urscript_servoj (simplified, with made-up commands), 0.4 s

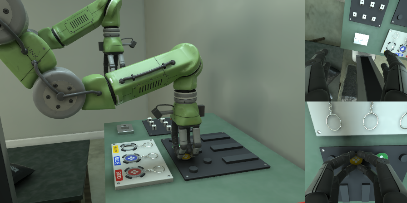R joints -3 -15 34 86 132 132 54, 427 -181 15, 0 0 -100, 17 99 0, 2, tips 19 -9 146, 18 9 146, -18 9 145, -18 -9 145. L joints -10 -65 91 92 105 165 -155, 317 155 191, 0 0 -100, 0 -100 0, 126, tips 18 74 147, 18 -74 147, -18 -74 147, -18 74 147. Torso joints 782. Base. Camera 131 -707 319, 35 90 -25, 93 -37 -3
right: servoj([-0.0456, -0.2660, 0.5853, 1.5020, 2.3044, 2.2985, 0.9487])
right: rq_move(250)
right: set_thumb([0.019, -0.009, 0.146])
right: set_index([0.018, 0.009, 0.146])
right: set_middle([-0.018, 0.009, 0.145])
right: set_ring([-0.018, -0.009, 0.145])
left: servoj([-0.1806, -1.1324, 1.5907, 1.6058, 1.8282, 2.8799, -2.7035])
left: rq_move(0)
left: set_thumb([0.018, 0.074, 0.147])
left: set_index([0.018, -0.074, 0.147])
left: set_middle([-0.018, -0.074, 0.147])
left: set_ring([-0.018, 0.074, 0.147])
set_torso([0.782])
set_base([0.000, 0.000, 0.0000])

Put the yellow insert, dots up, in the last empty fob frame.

right: servoj([-0.0549, -0.2908, 0.6278, 1.5180, 2.2623, 2.3598, 0.9159])
right: rq_move(255)
right: set_thumb([0.019, -0.006, 0.145])
right: set_index([0.018, 0.004, 0.144])
right: set_middle([-0.018, 0.004, 0.144])
right: set_ring([-0.018, -0.004, 0.144])
left: servoj([-0.1805, -1.1336, 1.5915, 1.6065, 1.8281, 2.8800, -2.7038])
set_base([0.000, 0.000, 0.0001])
